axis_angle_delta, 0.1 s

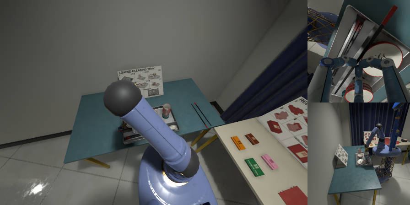R 383 200 873, 1 0 -100, 100 1 1, 4, tips 0 -13 134, 7 5 132, -8 5 133. Base. Camera 14 134 1601, 61 -14 -78, -23 -97 0

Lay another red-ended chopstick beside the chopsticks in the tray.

position: 0.0 0.0 0.0; gripper: 0.1; thumb: 0.0 0.2 -0.1; index: 0.0 -0.1 0.0; middle: 0.1 -0.1 -0.1
base: -1.4 -2.3 0.0
